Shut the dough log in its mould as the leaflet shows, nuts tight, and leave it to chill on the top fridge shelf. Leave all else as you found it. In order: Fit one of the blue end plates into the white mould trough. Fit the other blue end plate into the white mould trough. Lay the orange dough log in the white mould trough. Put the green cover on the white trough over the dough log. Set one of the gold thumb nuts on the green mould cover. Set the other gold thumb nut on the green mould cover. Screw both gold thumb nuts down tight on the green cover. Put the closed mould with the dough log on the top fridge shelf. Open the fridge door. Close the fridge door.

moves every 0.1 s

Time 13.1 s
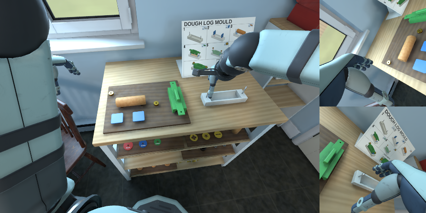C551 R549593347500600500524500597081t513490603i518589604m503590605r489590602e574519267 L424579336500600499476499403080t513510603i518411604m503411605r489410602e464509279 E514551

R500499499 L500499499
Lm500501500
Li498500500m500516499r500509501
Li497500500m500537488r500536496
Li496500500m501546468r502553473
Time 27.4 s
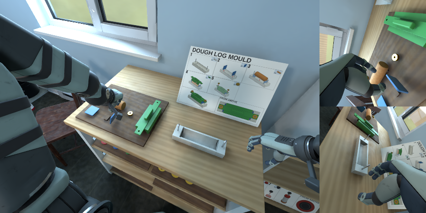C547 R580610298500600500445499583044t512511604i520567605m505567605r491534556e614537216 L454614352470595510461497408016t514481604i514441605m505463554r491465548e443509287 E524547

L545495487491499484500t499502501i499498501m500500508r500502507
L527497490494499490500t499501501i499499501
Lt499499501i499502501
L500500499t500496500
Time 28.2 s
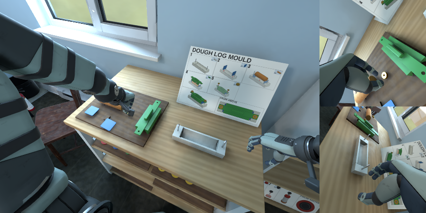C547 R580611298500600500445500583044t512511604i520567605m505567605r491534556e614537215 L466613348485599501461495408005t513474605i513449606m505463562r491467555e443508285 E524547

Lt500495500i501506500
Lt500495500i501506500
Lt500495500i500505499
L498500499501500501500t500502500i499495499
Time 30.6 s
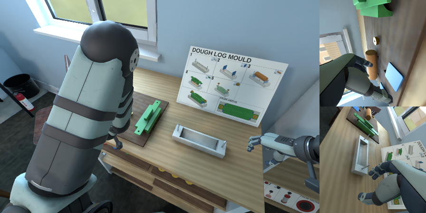C547 R580611298500600500445499583044t512511604i520567605m505567605r491534556e614537215 L442629346436571530457499410052t513505605i513417606m505463562r491467555e479528305 E524547

hold
hold
L499501500t500499500i500501500
L499503500t500497500i500503500
L498505499501499500500i500503500
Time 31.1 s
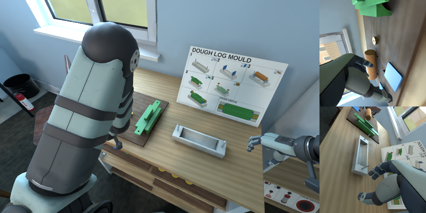C547 R580610298500600500445499583044t512511604i520567605m505567605r491534556e614537215 L441630347436571530457500410048t513503605i513419606m505463562r491467555e479528306 E524547

L498505499t500497499i500503499
L499505500t500497500i500503500
L499505500t500497500i500503500
L498505499t500496500i500504500
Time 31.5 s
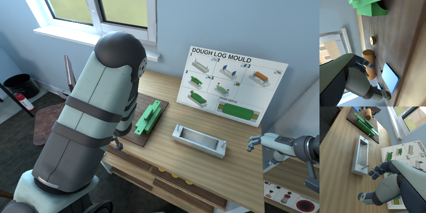C547 R580611298500600500445499583044t512511604i520567605m505567605r491534556e614537215 L441633347436571530458500409043t513499605i513423606m505463562r491467555e482532307 E524547

L498505499t501485500i501515500m500500499r500499498
L498505499t500499500i500500499m500500501r500499500
L499506499500499500500i500496500m500500501r500500501
L499505500
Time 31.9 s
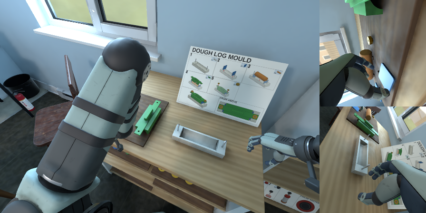C547 R580610298500600500444499583044t512511604i520567605m505567605r491534556e614537215 L441635347435571529459500409038t513496605i513425605m505463563r491466555e484535309 E524547

L499505500
L498505499
L499505499
L499505499
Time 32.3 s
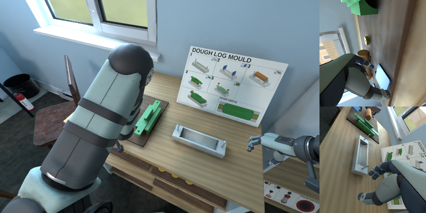C547 R580610298500600500445499583044t512511604i520567605m505567605r491534556e614537215 L440637347435570529459500409041t513498605i513424606m505463563r491466556e485538310 E524547

L500505499
L499506499
L499505500
L499504500
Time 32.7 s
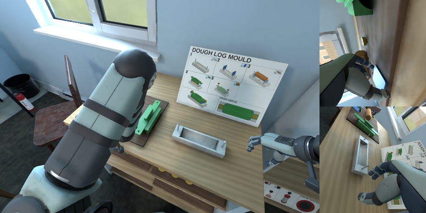C547 R580611298500600500445499583044t512511604i520567605m505567605r491534556e614537215 L440639347435570529459500409041t513498605i513424606m505463563r491466556e486542312 E524547

L499503499
hold
L500501499
hold
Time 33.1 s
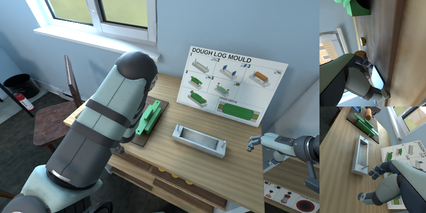C547 R580611298500600500445499583044t512511604i520567605m505567605r491534556e614537215 L440640347435570529459500409041t513498605i513424606m505463563r491466556e487543312 E524547

L499501499
L499501499
L499501499
L499502499
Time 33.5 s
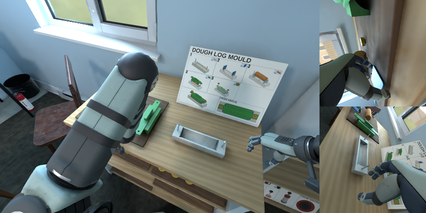C547 R580611298500600500445499583044t512511604i520567605m505567605r491534556e614537215 L440640347435570530459500409041t513498605i512424606m505463563r491466556e487543312 E524547

hold
L499500500
Li501500500
hold
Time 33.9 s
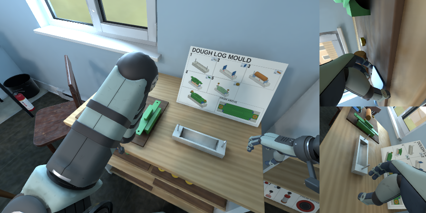C547 R580611298500600500445499583044t512511604i520567605m505567605r491534556e614537215 L440640347435570529459500409041t513498605i512424605m505463563r491466556e487543312 E524547

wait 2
L499500499
Li501501500
Lt500497500i500504500
Li500505500
Lt500497500i500505500
Lt500497500i500505500
Lt500497500i501505500
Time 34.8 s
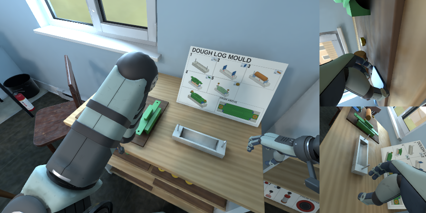C547 R580611298500600500444499583044t512511604i520567605m505567605r491534556e614537215 L440640347435570529459500409035t513494605i512429605m505463563r491466556e487543312 E524547

Lt500497500i501505500
Lt500499500i501503500
Lt500495500i501507500m500500498r500500498
Lt500490499i501512499m500500497
Lr500500497
Lt500488499i501513499m500500497
Lr500500498
L499498499t501488499m500500497r500500498
